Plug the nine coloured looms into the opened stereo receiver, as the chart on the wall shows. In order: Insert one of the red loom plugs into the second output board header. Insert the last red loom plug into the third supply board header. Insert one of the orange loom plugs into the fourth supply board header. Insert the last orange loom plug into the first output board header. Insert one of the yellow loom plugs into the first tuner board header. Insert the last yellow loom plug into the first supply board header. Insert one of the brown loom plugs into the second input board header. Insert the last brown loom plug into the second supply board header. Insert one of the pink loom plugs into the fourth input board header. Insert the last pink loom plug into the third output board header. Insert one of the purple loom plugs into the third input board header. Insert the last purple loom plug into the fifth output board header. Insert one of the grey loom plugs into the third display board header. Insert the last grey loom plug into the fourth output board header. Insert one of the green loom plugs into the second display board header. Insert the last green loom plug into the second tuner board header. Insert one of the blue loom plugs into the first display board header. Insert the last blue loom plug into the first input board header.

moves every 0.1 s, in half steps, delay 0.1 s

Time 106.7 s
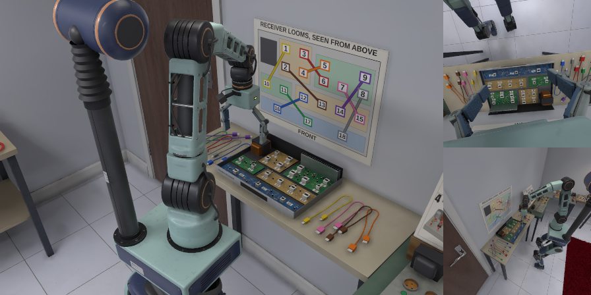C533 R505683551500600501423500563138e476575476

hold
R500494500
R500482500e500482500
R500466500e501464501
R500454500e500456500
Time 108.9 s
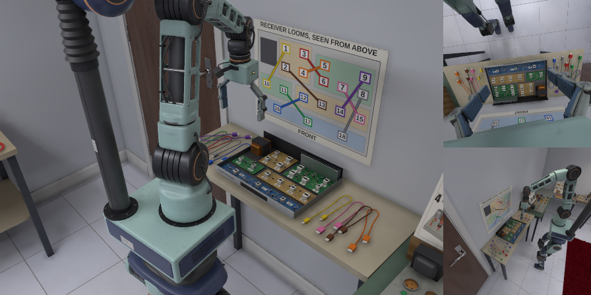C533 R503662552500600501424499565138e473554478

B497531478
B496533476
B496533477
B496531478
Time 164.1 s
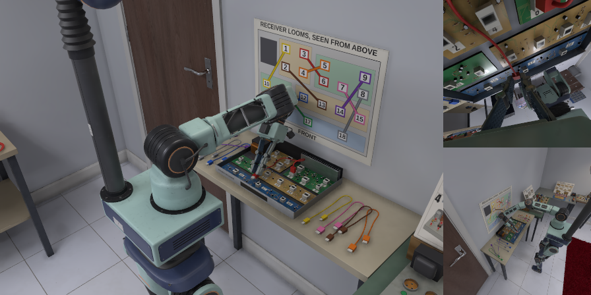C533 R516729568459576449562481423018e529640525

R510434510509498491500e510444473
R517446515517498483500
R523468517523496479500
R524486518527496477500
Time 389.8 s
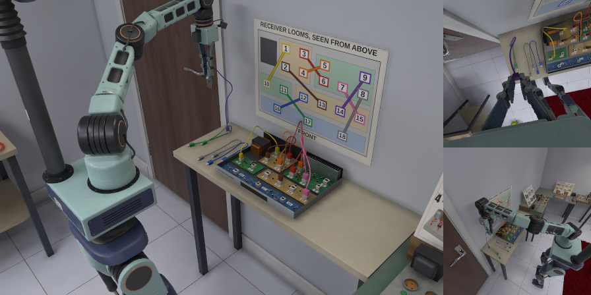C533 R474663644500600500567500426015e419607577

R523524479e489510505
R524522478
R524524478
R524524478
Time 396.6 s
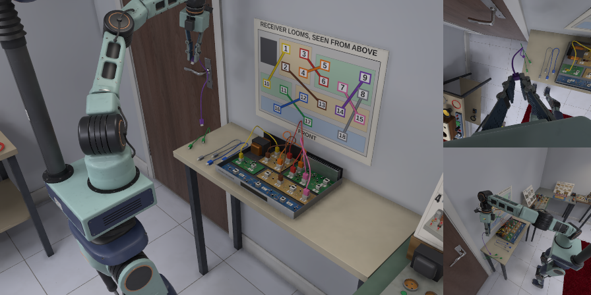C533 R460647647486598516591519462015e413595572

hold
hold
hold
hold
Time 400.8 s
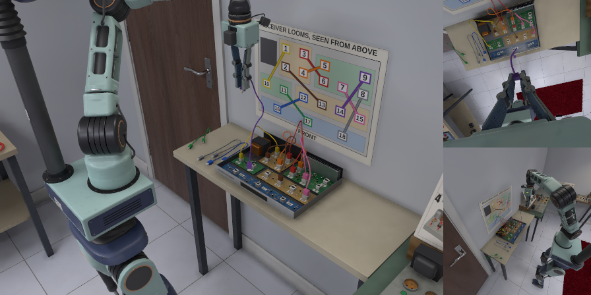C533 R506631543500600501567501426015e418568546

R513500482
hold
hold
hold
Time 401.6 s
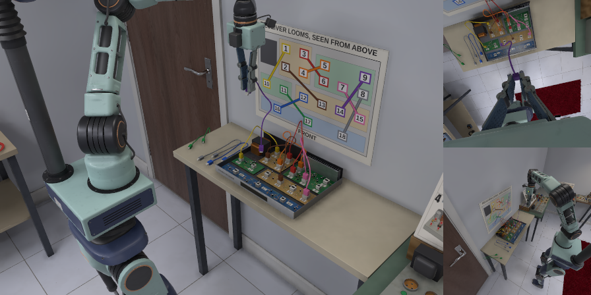C533 R509631539500600500567500426015e422568545

hold
hold
hold
hold
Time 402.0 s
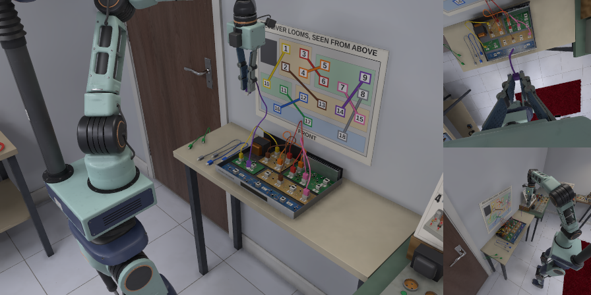C533 R509631539500600500567500426015e422568545

hold
hold
hold
hold
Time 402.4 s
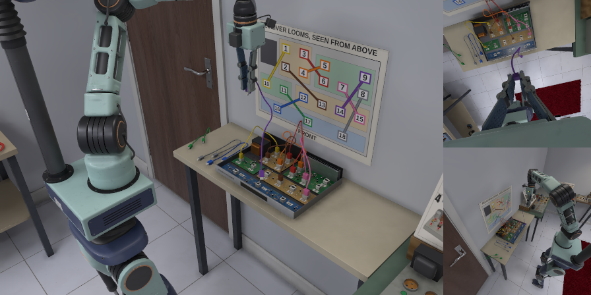C533 R509631539500600500567500426015e422568545

hold
hold
hold
hold
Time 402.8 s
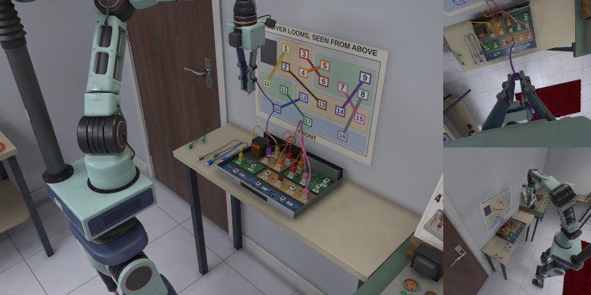C533 R509631539500600500567500426015e422568545

hold
hold
hold
hold
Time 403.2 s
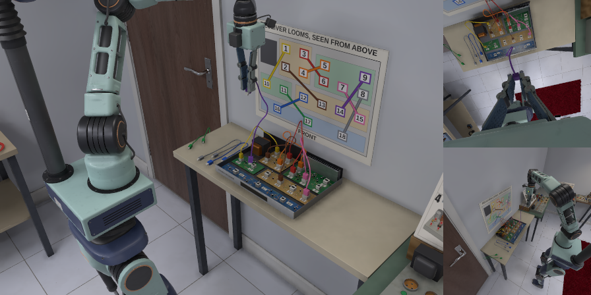C533 R509631539500600500567500426015e422568545

hold
hold
hold
hold
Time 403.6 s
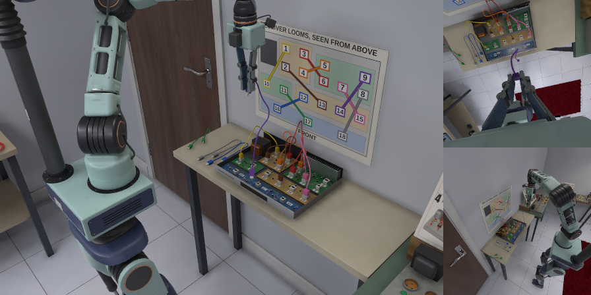C533 R509631539500600500567500426015e422568545

hold
hold
hold
hold
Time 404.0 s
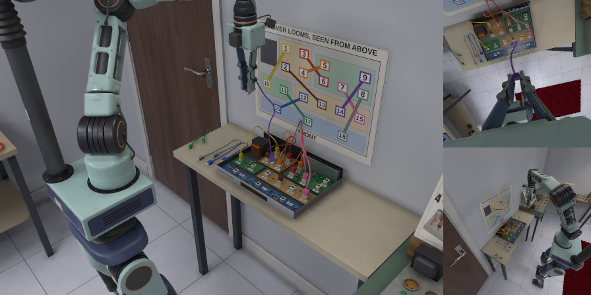C533 R509631539500600500567500426015e422568545

hold
hold
hold
hold
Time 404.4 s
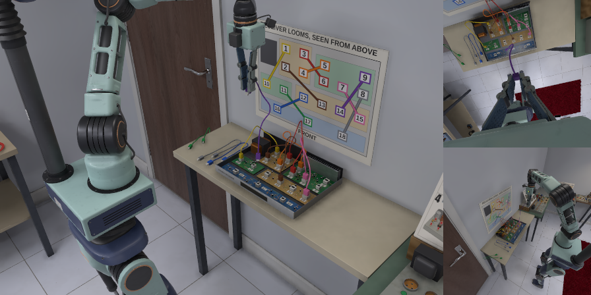C533 R509631539500600500567500426015e422568545

hold
hold
hold
hold
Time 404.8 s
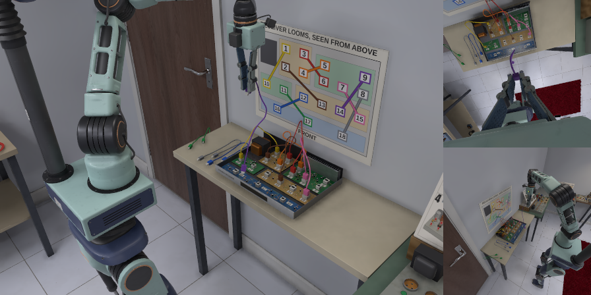C533 R509631539500600500567500426015e422568545

hold
hold
hold
hold
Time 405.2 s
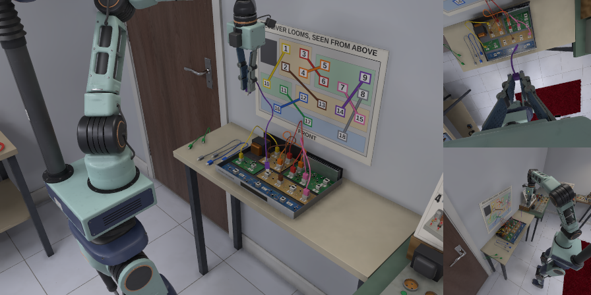C533 R509631539500600500567500426015e422568545

hold
hold
hold
hold
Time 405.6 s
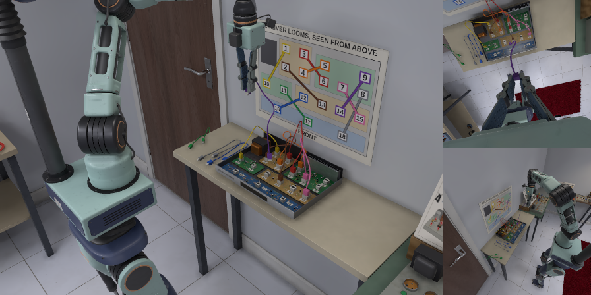C533 R509631539500600500567500426015e422568545

hold
hold
hold
hold
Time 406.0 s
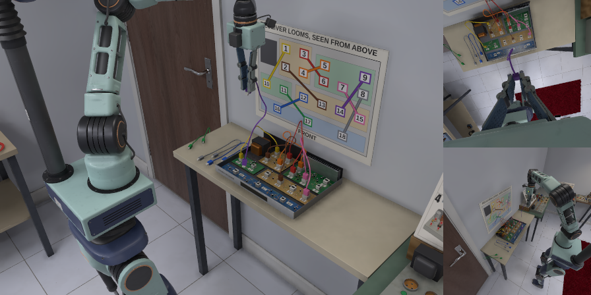C533 R509631539500600500567500426015e422568545

hold
hold
hold
hold
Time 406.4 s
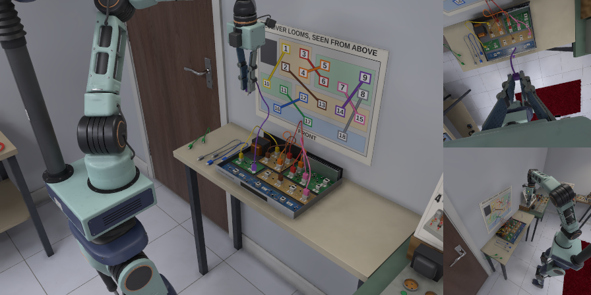C533 R509631539500600500567500426015e422568545

hold
hold
hold
hold
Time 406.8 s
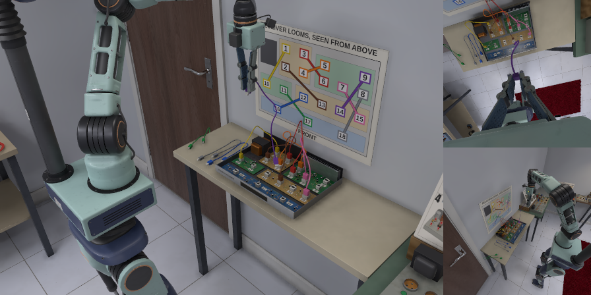C533 R509631539500600500567500426015e422568545

hold
hold
hold
hold
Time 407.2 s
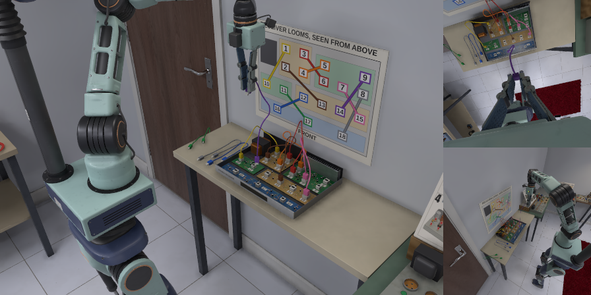C533 R509631539500600500567500426015e422568545

hold
hold
hold
hold
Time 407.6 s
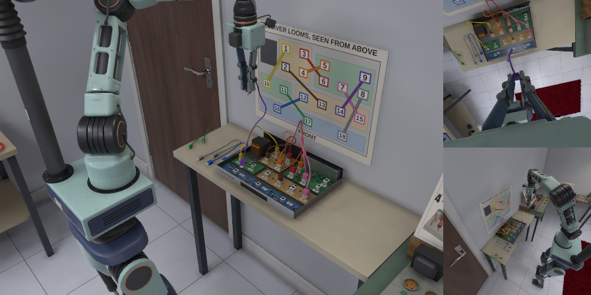C533 R509631539500600500567500426015e422568545

hold
hold
hold
hold
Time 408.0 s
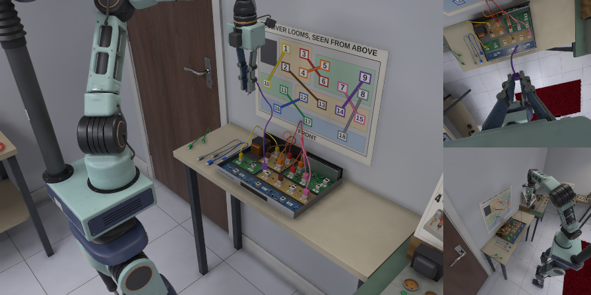C533 R509631539500600500567500426015e422568545

hold
hold
hold
hold
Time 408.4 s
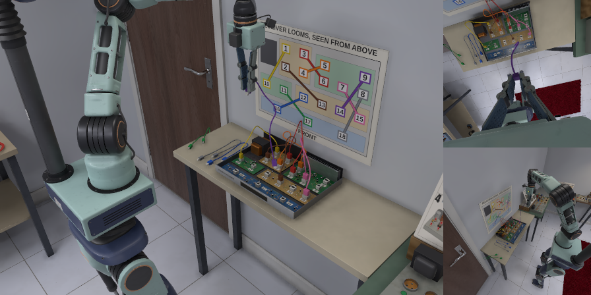C533 R509631539500600500567500426015e422568545

hold
hold
hold
hold
